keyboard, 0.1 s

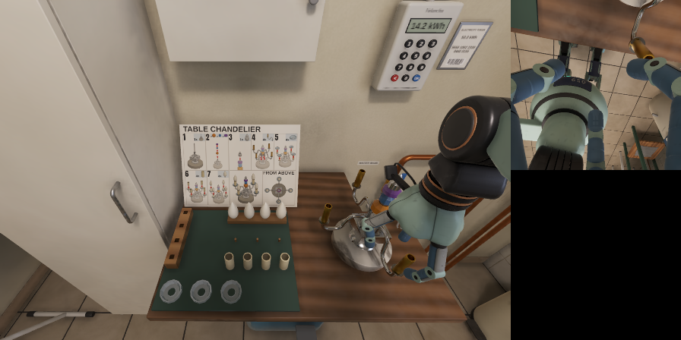R 260 374 205, 0 100 1, 94 1 -34, 67, tips 0 -41 146, 36 21 146, -36 20 147. Base. Head 0 41. Camera 636, 0 66 75, 100 0 0

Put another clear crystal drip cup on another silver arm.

> a22 f7 s7 q1
